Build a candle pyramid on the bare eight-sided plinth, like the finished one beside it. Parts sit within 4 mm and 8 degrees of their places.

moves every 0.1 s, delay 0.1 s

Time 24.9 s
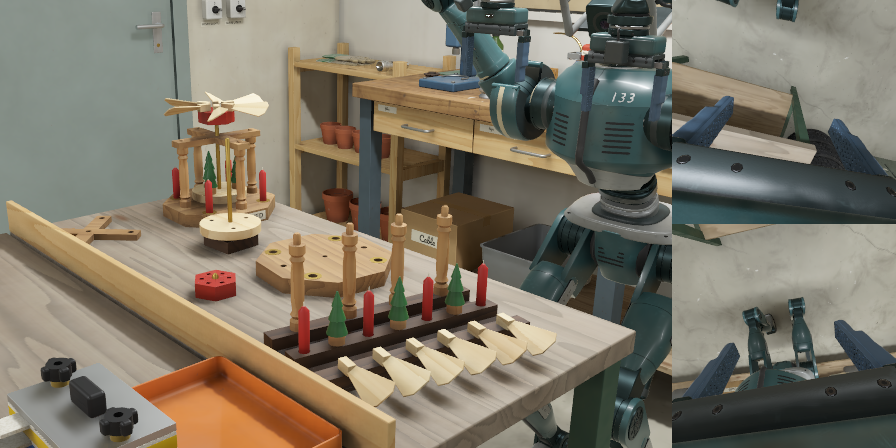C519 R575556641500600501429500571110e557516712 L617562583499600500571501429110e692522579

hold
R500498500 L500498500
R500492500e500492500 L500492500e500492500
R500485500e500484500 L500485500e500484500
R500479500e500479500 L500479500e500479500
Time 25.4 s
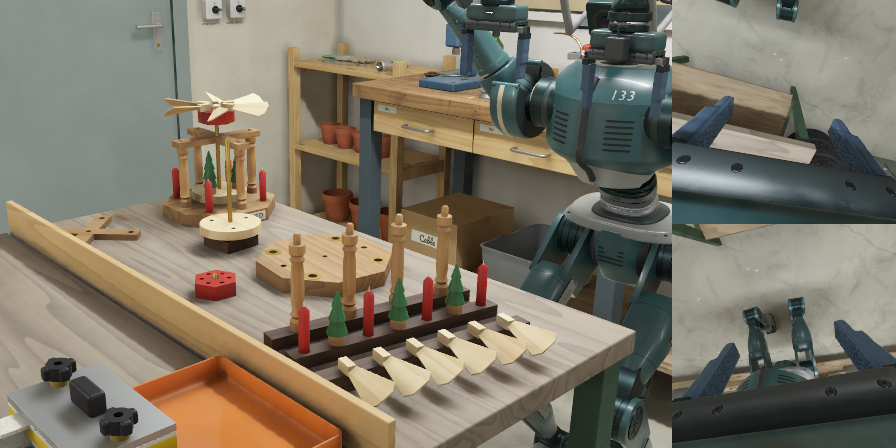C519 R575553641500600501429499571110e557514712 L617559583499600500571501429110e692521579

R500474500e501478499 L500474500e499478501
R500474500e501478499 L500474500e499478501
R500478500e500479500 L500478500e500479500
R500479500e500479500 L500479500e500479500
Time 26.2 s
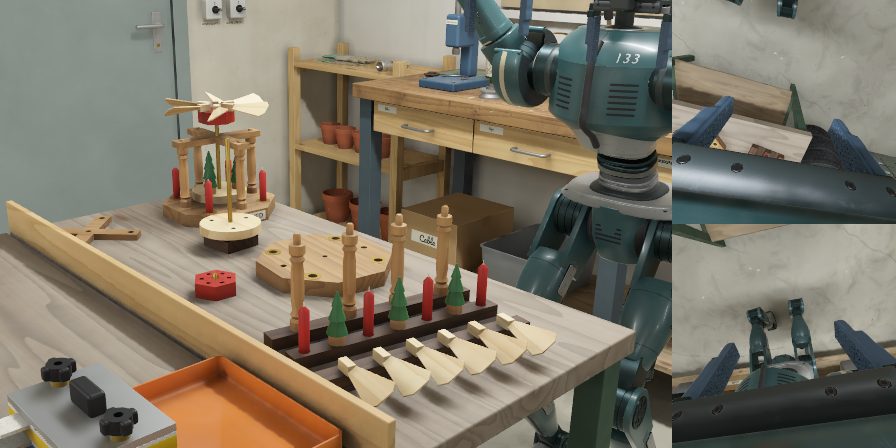C519 R575534641500600501429499571110e557496712 L617540583499600500571501429110e692502579

R500481500e499480500 L500481500e500480499
R500487500e498481501 L500486500e501481498
R500494500
hold
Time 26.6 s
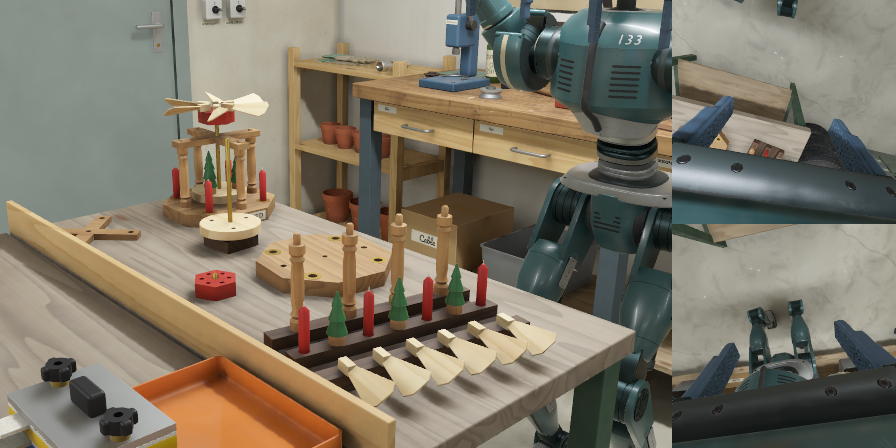C519 R575527641500600501429499570110e557487712 L617533583499600500571501429110e692494579

hold
hold
hold
hold
B505500495
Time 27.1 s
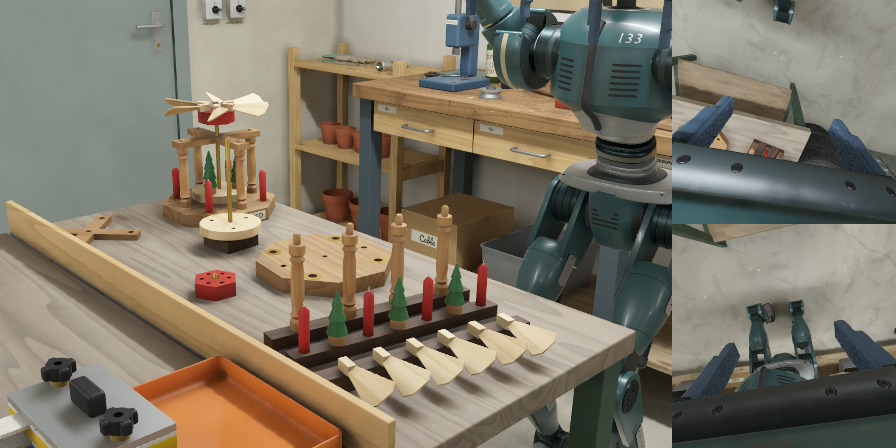C519 R575527641500600501429500571110e557487712 L617533583499600500571501429110e692493579

B516499485
B528498473
B539497463
B549496454
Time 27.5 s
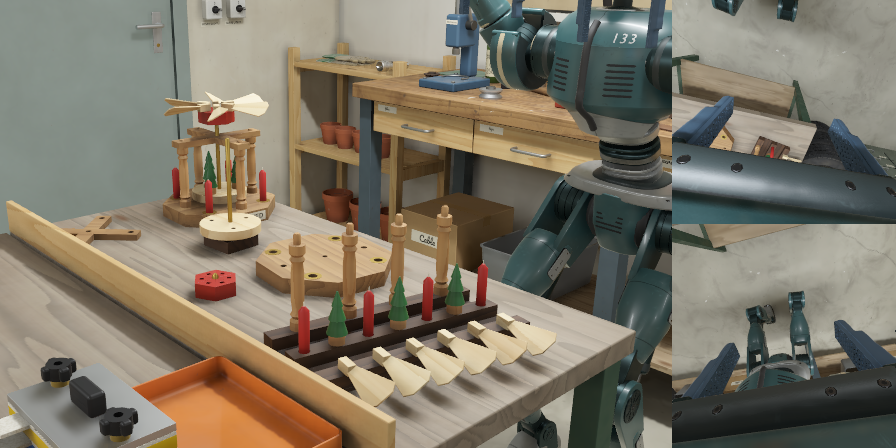C519 R569527640500600501432499573110e554487712 L609533581499600500568501426110e683493573

B557494446
B561493442
B564493439
B566493437
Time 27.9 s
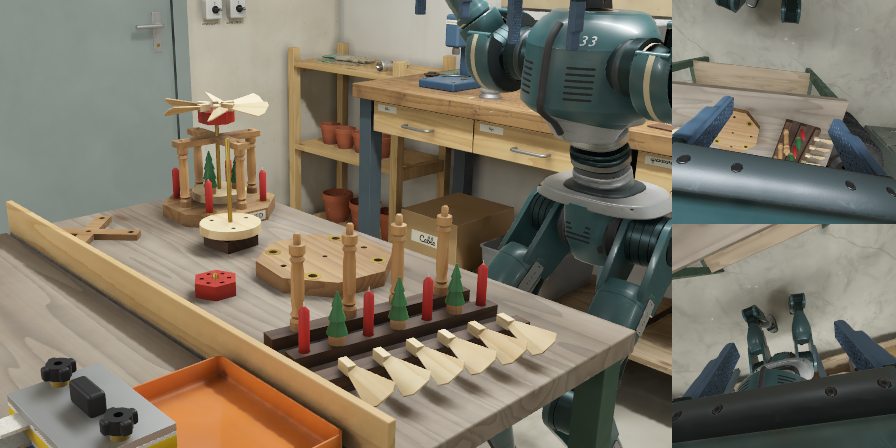C519 R541527639500600501446499584110e537487713 L570533574499600500554501416110e636493551

B564493438
B560494442
B554495448
B546496456
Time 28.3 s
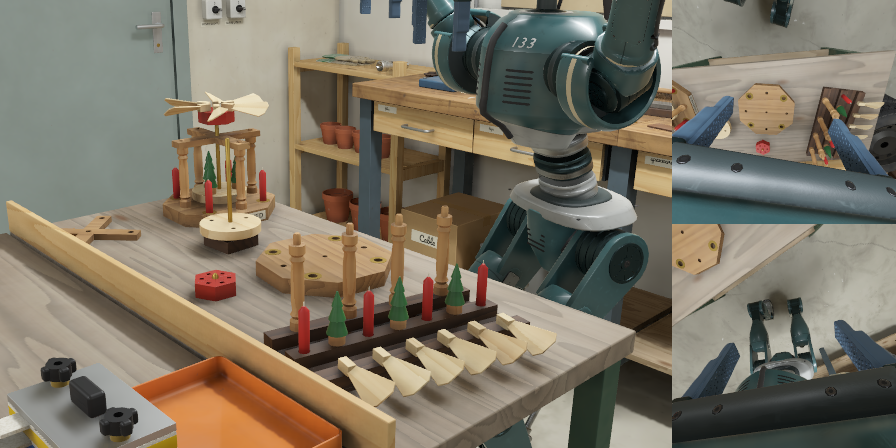C519 R513527644501600501462500593110e523487717 L530533574499600500538501407110e593493540

B537496464
B525498475
B513499487
hold
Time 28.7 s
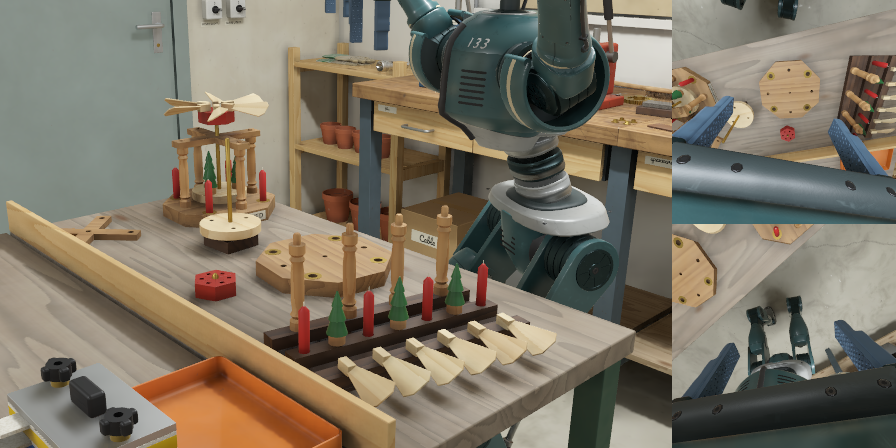C519 R500527648501600501471500596110e518487720 L510533577499600500529500404110e574493538

hold
hold
hold
hold
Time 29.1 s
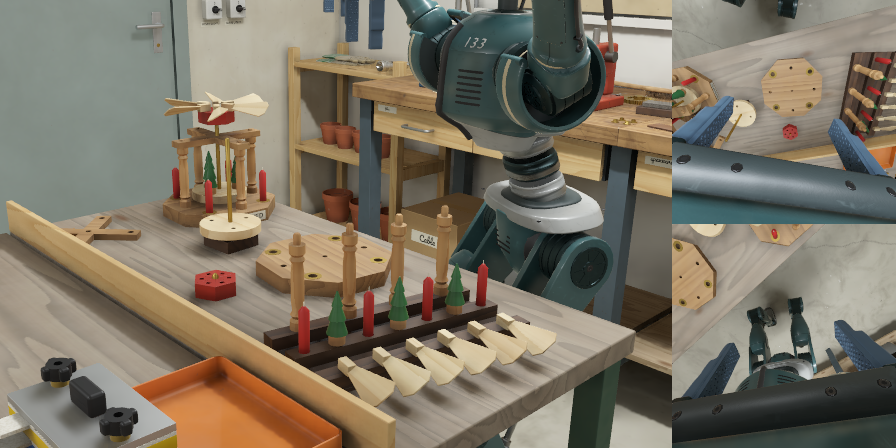C519 R500527648501600501471500596110e518487720 L509533577499600500528501404110e573493538

R500500512 L498505490500497500500
R501500527 L495511477499493501500
R501500540e507511535 L491518464499489502500
R500500549e510515541 L489523454499486502500
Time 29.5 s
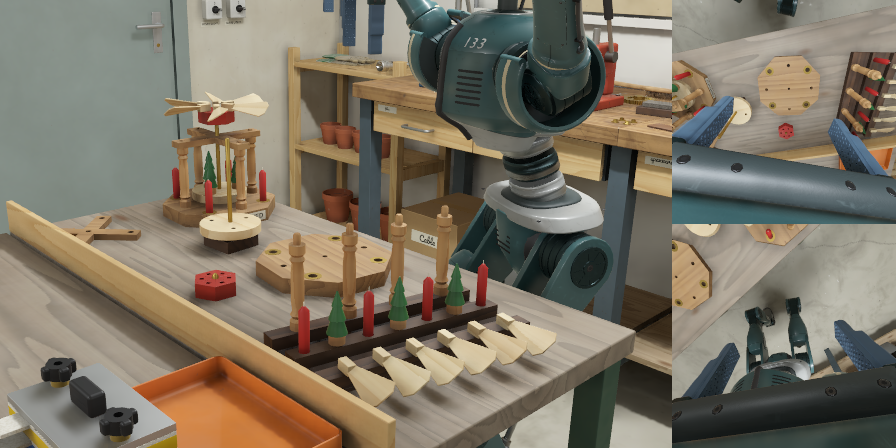C519 R500527656501600501471500596110e519490729 L508536571498600499535500406110e574497534

R500500553e511520543 L488527447499484502500e506524478
R501501554e511524542 L487528443498483503500e505527478
R501501555e512527540 L487529443498483503500e505523482
R501500555e512528537 L487529443498483503460e504521485
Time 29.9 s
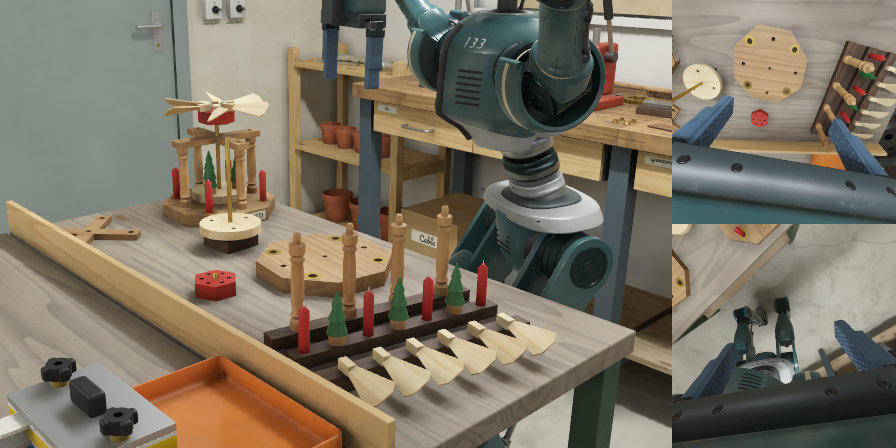C519 R500527675501600500471500596110e522497743 L503546551496600498554500416110e576504527

R501500554e517525533 L487528443498483502460e500524485
R500500545e523515525 L488527446498484502460
R500500525e517505512 L493517466499490502460
Re507500503 L497506488499496501460
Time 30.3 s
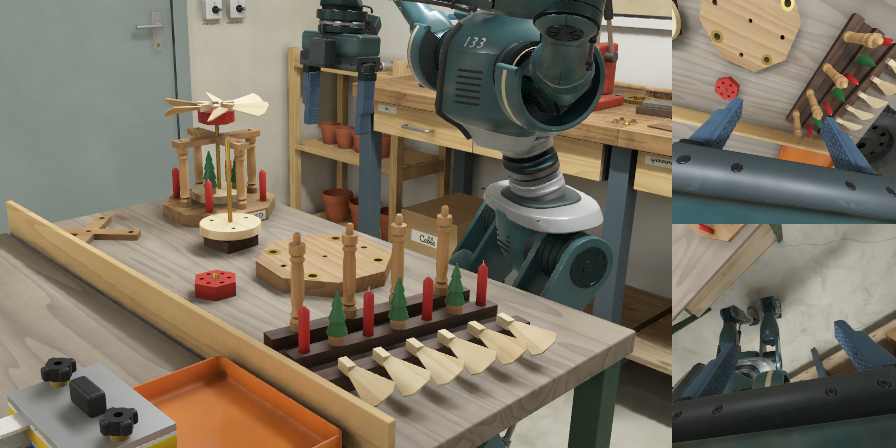C519 R500527697501600500471500596110e530507757 L499559526494600494573500431086e576514521

L499499499499499500460
L499499501499500500460
hold
hold
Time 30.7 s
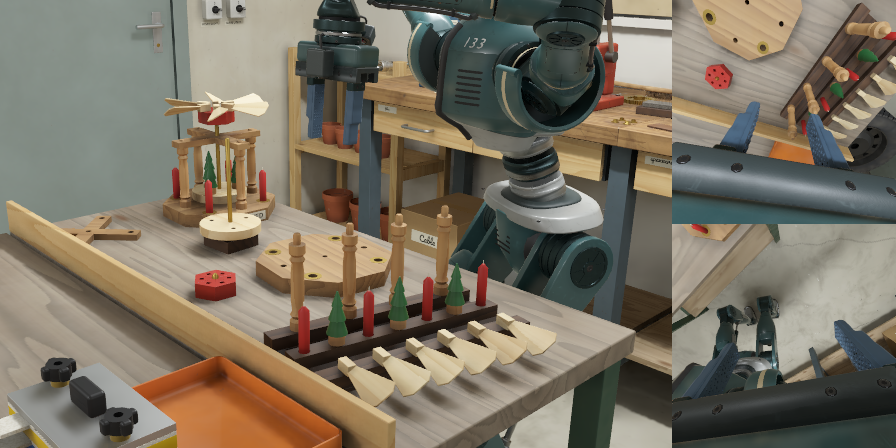C519 R500527699501600501471500596110e531507758 L498560523494600493575500434050e576515521

hold
R495506502 L498504491500497500500e498507497
R491512505e493511504 L495509480500493501500e497513495
R486517507e490517506 L493517466499489501500
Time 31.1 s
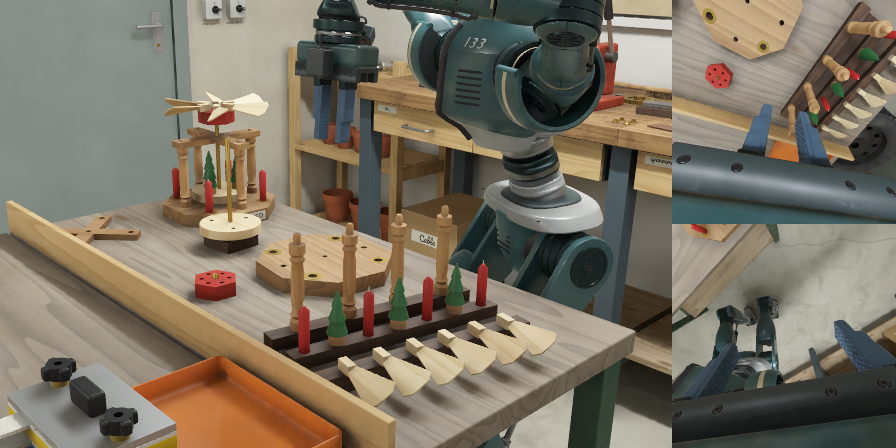C519 R499529700501600501471500596110e530509759 L497561521493599492577500437028e575517520

R484518508e490518506 L491521457498486501500
R486517507e492515505 L489525450498484502500e488516497
R489513506e494512504 L488527447498483502500e484518498
R494507503 L489529445498482501500
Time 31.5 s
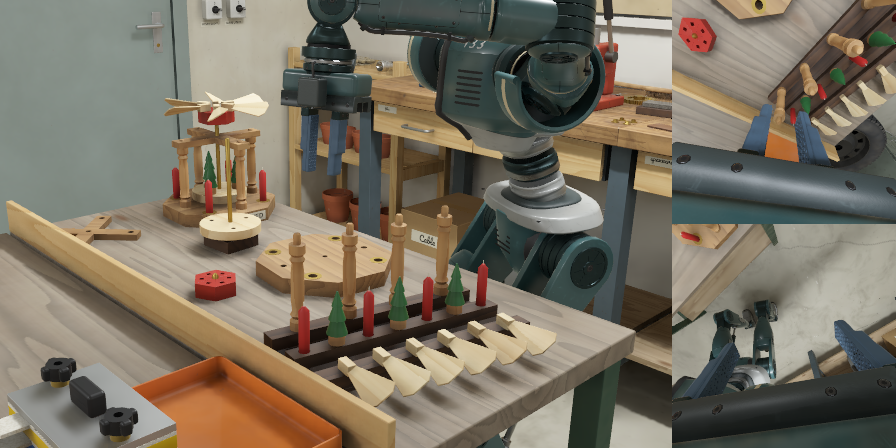C519 R493536703501600501471500596110e526516761 L494571502493599489589501454028e570523519

L489529448497483501500
L490534456497486501500
R500500500 L492540465498489501500
L495538478498493501500
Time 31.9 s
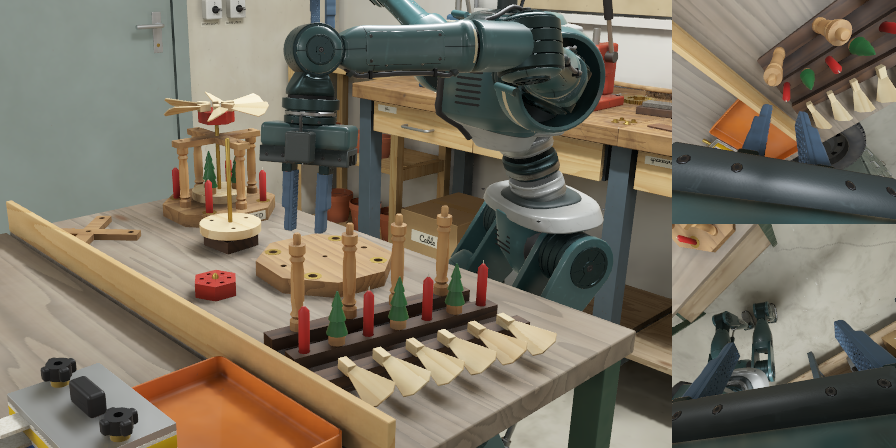C519 R492537704501600501471500596110e526516761 L490583483496599485597500474028e562529520

L497531490499497501500
L499520498
L499511500
L500505500
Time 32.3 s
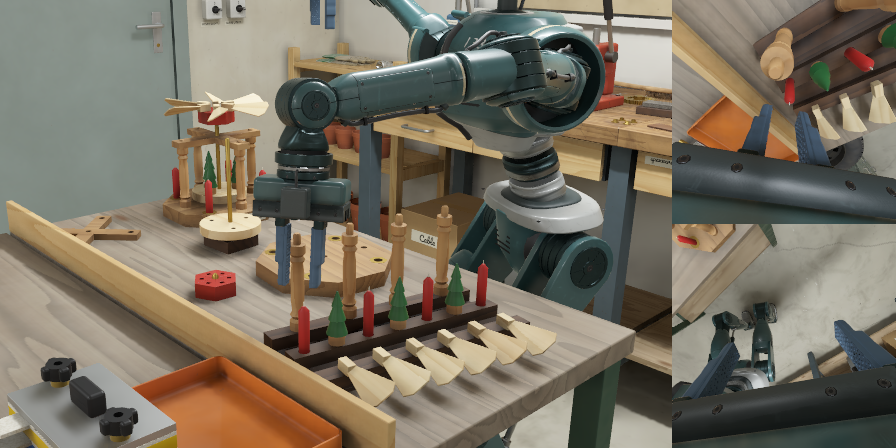C519 R492537704501600501471500596110e526516761 L489596477496598483598501480028e558536520

hold
L500500500
hold
L500501500
L503508499499500500500
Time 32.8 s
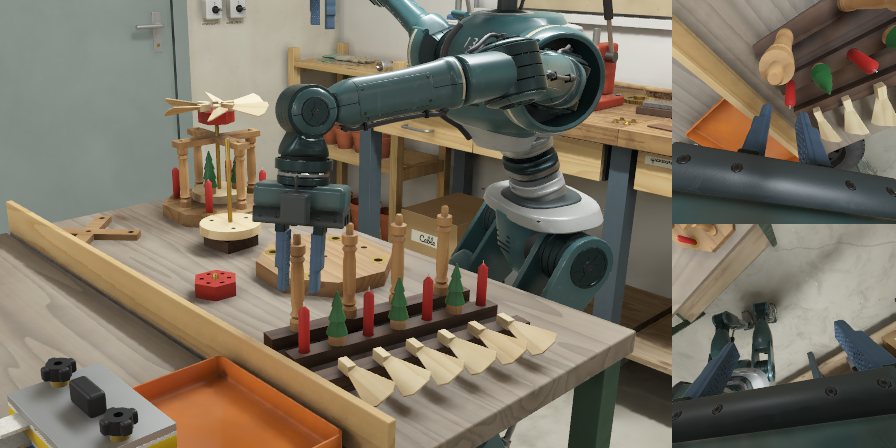C519 R492537704501600501471500596110e526516761 L489597477496598483598501480028e558536520

L506516498499500499500
L505523499
L501525500
L499521500
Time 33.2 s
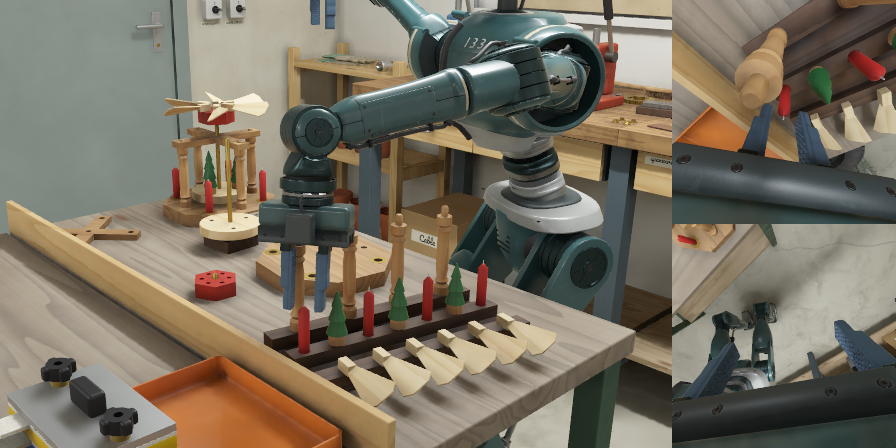C519 R492537704501600501471500596110e526516761 L491606476497598482598499480028e559539519

L499515500
L500508500
L500502500500500500472
hold
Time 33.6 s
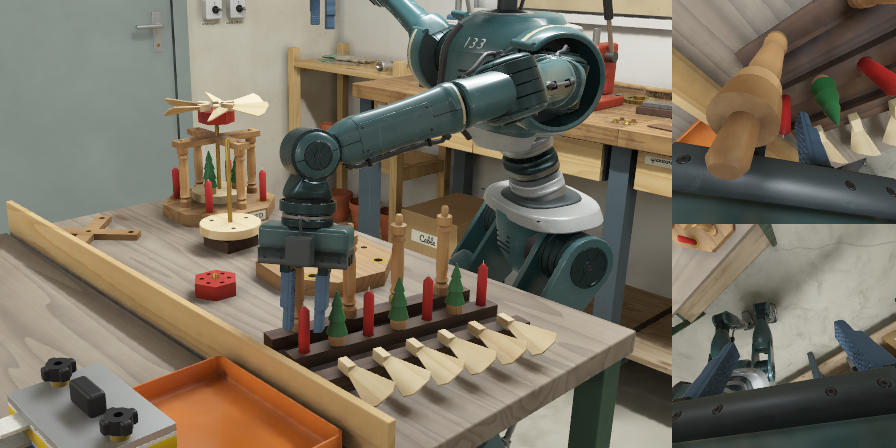C519 R492537704501600501471500596110e526516761 L491610476497598482598500480023e558541520

hold
hold
L500498500
L500490500
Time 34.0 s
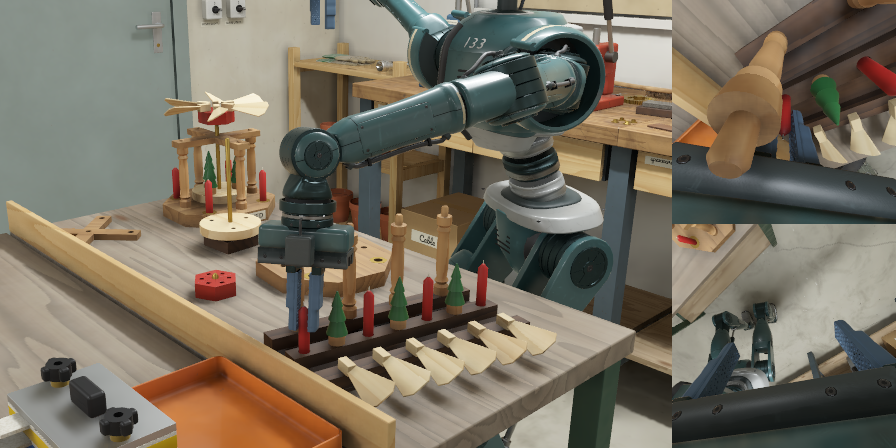C519 R492537704501600501471500596110e526516761 L491610476497598482598499480013e558541520

L500479500
L500467500
L500458501
L500448501e501478504
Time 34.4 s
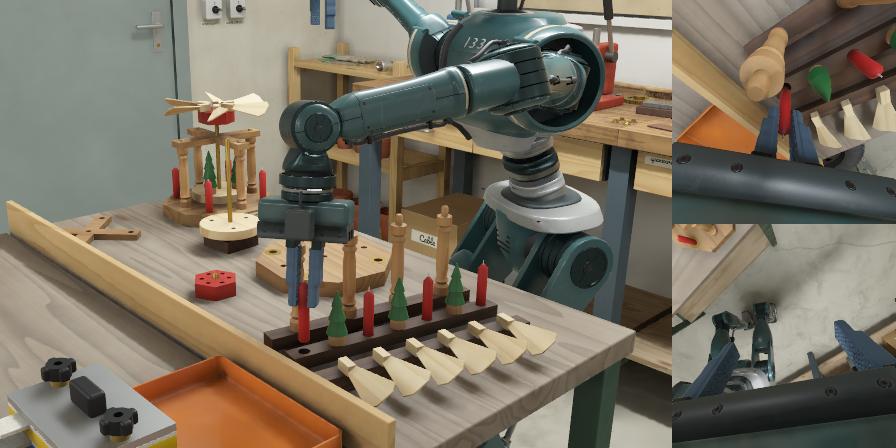C519 R492537704501600501471500596110e526516761 L491597476497598482598500480013e559536520

L500442502e499474507
L501440511
L502445522
L504461538500501500500
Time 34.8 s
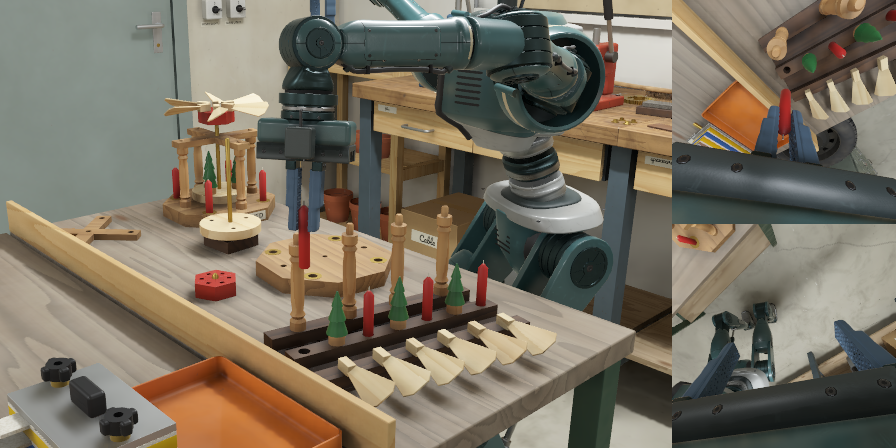C519 R492537704501600501471500596110e526516761 L491575479497598482598500480013e560527522

L505479553
L506495560
L506506562e516494497
L507512563e510494499
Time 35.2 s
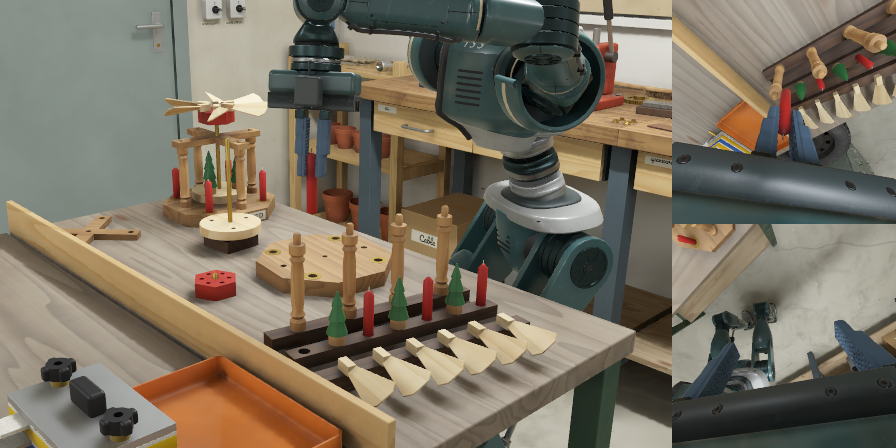C519 R492537704501600501471500596110e526516761 L492567502496598482598500479013e568521520

L507513563501501499500
L506512563
L505512562
L505512563
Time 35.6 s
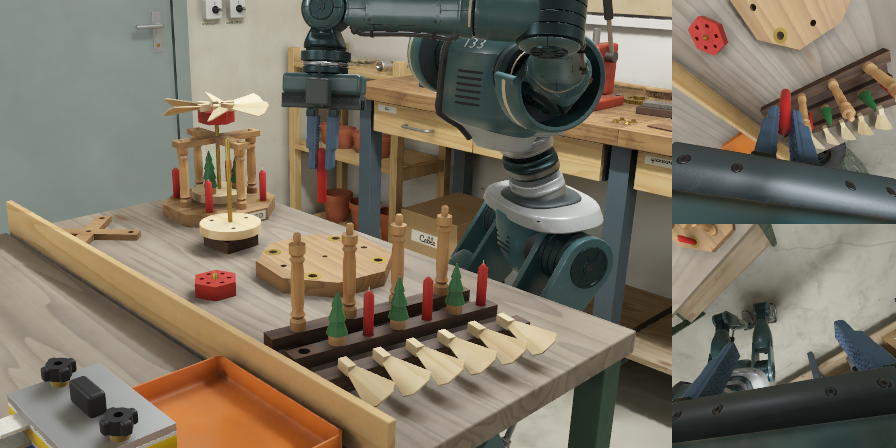C519 R492537704501600501471500596110e526516761 L495572532496598482598500478013e569518521

L506512563501501500500e485490510
L506512563e481488514
L506513562e477489517
L506517561
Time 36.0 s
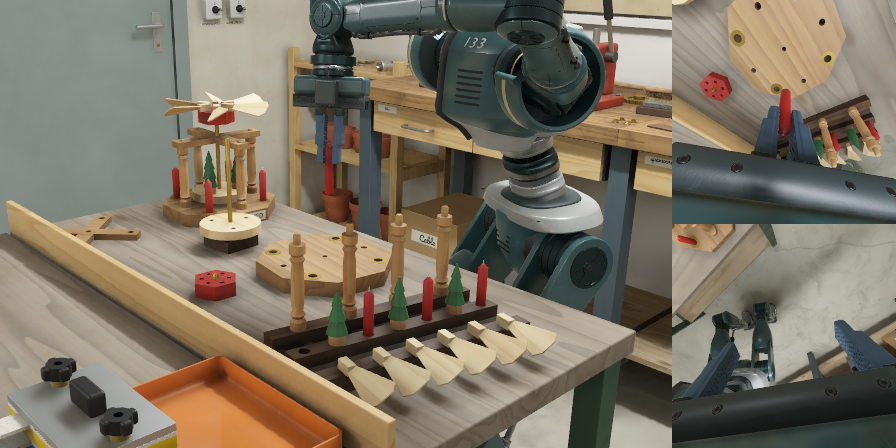C519 R492537704501600501471500596110e526516761 L497577556496598483597500477013e564515525

L505523557
L504535547500501500500
L503544535
L502544520e477512511
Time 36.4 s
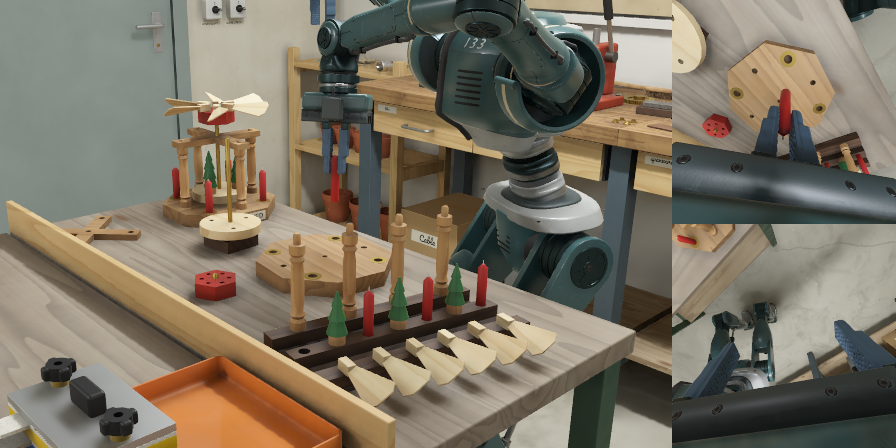C519 R492537704501600501471500596110e526516761 L499589578496598482597500477013e551513533

L501538509e485512505
L500524503e492509502
L500512500
L500504500
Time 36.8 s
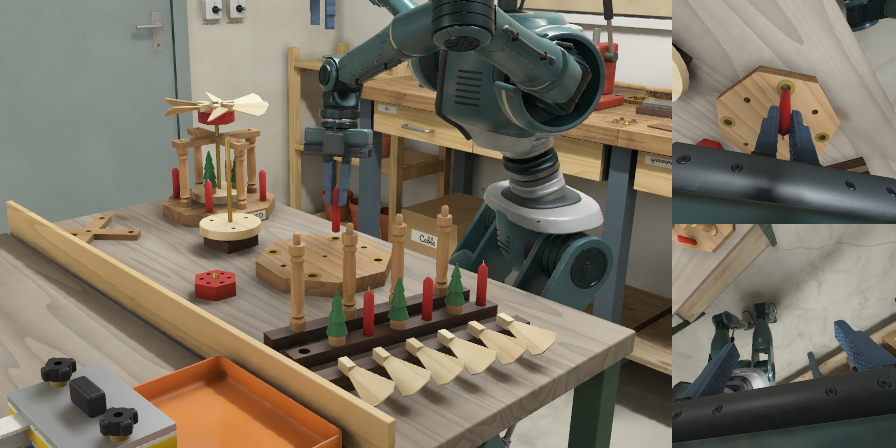C519 R492537704501600501471500596110e526516761 L499602582495598483597500476013e544518537

hold
hold
hold
L500503500
L500508500
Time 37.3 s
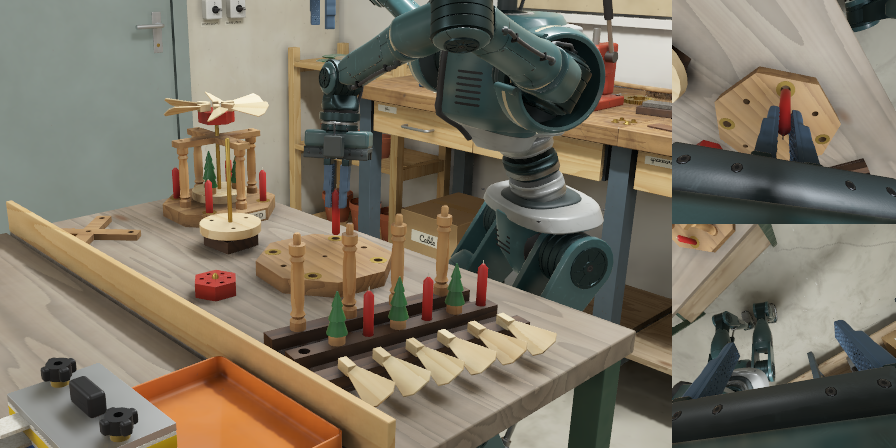C519 R492537704501600501471500596110e526516761 L499603582495598483597500476013e543519537

L500511500
L500512500
L500513500
L500513500
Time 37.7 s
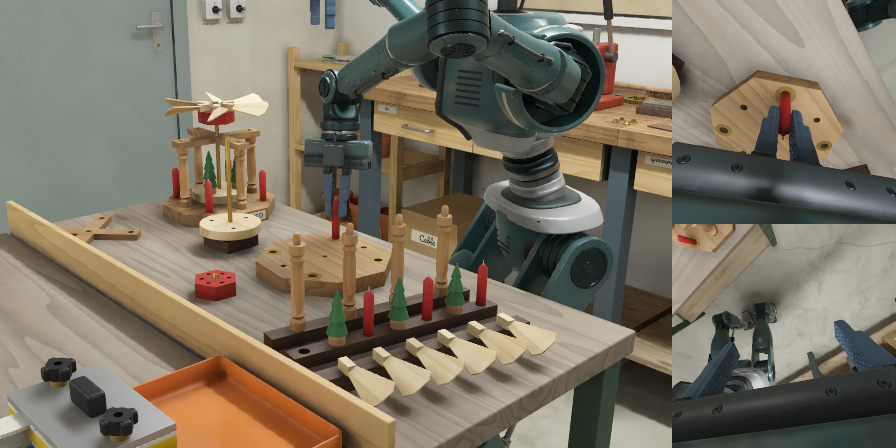C519 R492537704501600501471500596110e526516761 L499608582495598483597500476013e542521537

L500510500
hold
hold
L500504500
L500502500501500500511
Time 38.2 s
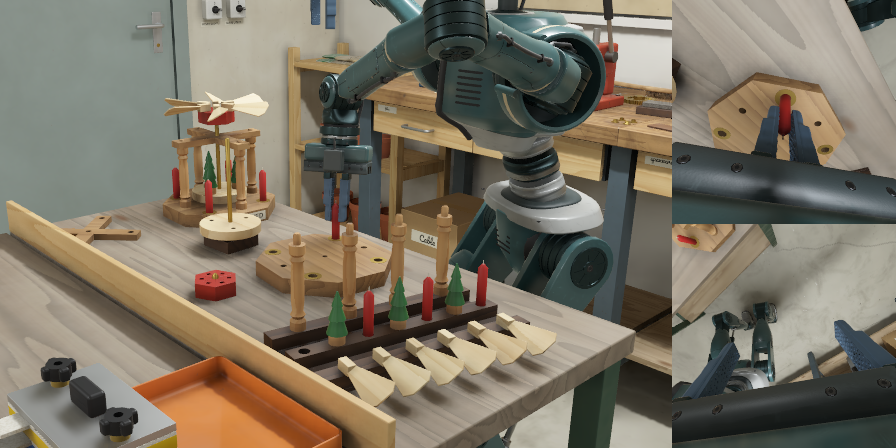C519 R492537704501600501471500596110e526516761 L499609582495598482597500476013e541522537

L500501500
hold
hold
L500497500
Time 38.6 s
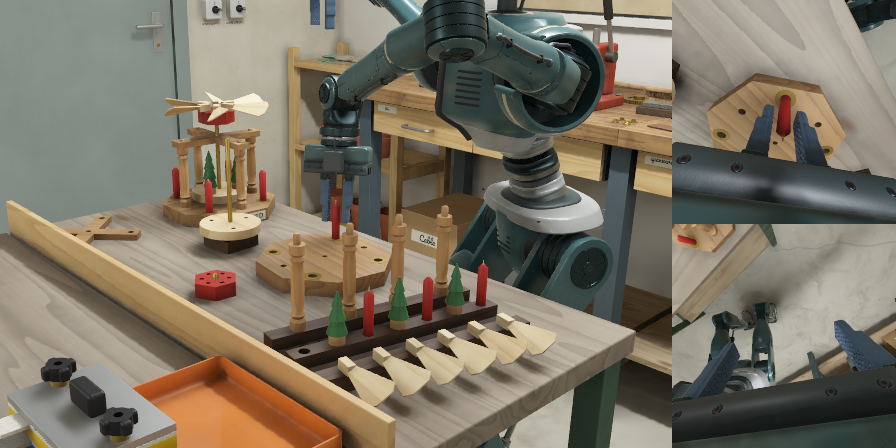C519 R492537704501600501471500596110e526516761 L499609582495598483597501476024e541522537

L500488500
L500477498
L501468490e517485492
L502464479501500499500e526485486
